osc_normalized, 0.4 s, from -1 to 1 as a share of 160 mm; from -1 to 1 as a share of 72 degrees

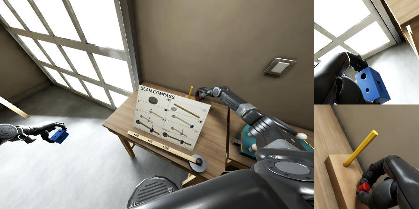R 578 -507 68, 17 0 -99, 98 1 17, 11, tips 15 34 124, 24 61 125, 6 61 125, -10 40 65, -22 39 59. L 502 470 76, 1 0 -100, -88 48 0, 60, tips 15 -7 124, 24 -81 125, 6 -82 125, -10 -43 56, -22 -42 51. Base. Head -15 47. Camera 69 -20 657, 66 -18 -73, -26 -97 0

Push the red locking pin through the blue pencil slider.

[-0.003, -0.003, 0.110, 0.000, 0.000, 0.000, 1.00, 0.001, 0.035, -0.010, -0.005, -0.019, -0.004, 0.000, -0.018, -0.005, 0.000, -0.003, -0.017, 0.006, 0.006, -0.016, 0.000, 0.000, 0.000, 0.000, 0.000, 0.000, 0.05, 0.000, 0.000, 0.000, 0.000, 0.000, 0.000, 0.000, 0.000, 0.000, 0.000, 0.000, 0.000, 0.000, 0.000, 0.000, 0.000, 0.000, 0.000, 0.000, 0.000]
